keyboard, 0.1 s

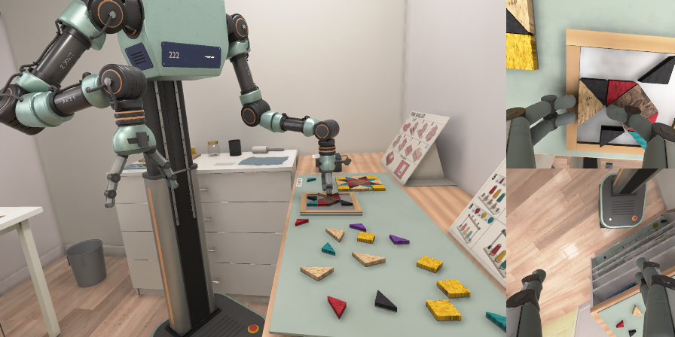R -263 178 614, 0 100 0, 66 0 75, 126, tips 0 -75 146, 12 74 147, -12 74 147. L 249 360 1008, 0 100 1, -17 1 -98, 38, tips 0 28 130, 12 -27 131, -12 -27 131. Base. Camera 390, -2 24 97, 100 8 0

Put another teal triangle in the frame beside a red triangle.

L> a1 r3 w6 q1 x11 thumb 0 -3 0 index 0 3 0 middle 0 3 0
